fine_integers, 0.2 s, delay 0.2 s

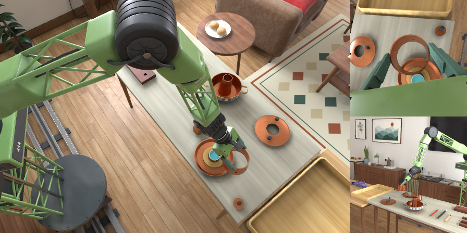R 965 -210 140, 46 -42 -78, -67 -74 -1, 95. Camera 676 -482 1109, 7 47 -88, 98 -21 -3
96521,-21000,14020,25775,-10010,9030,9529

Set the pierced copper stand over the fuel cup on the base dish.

90187,-15262,13358,26071,-9501,9091,8563
